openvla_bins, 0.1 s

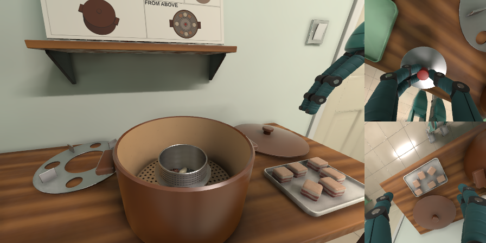R 318 -27 265, 0 93 37, -98 -7 19, 126, tips 0 -75 146, 12 74 147, -12 74 147. L -328 141 180, 0 92 38, 75 -25 61, 13, tips 0 13 145, 12 -16 146, -12 -17 146. Base. Head -14 22. Camera 274, 0 -93 -37

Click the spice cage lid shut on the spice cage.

128 128 128 128 128 128 255 128 128 128 128 128 128 128 128 128 146 113 130 128 128 128 0 128 128 127 128 128 128 128 128 128 128 128 128 128 128
